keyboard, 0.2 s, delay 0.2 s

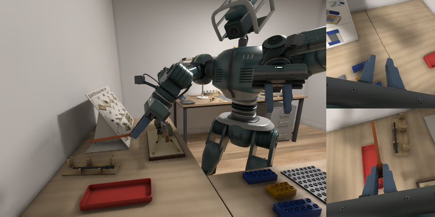R -89 175 414, -64 76 -9, -14 -1 99, 11. L 271 95 347, -32 70 -64, -89 0 45, 22. Base. Camera 345, -1 24 97, 100 4 0

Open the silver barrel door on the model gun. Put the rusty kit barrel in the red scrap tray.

R> x10 B 8 -3 1.2
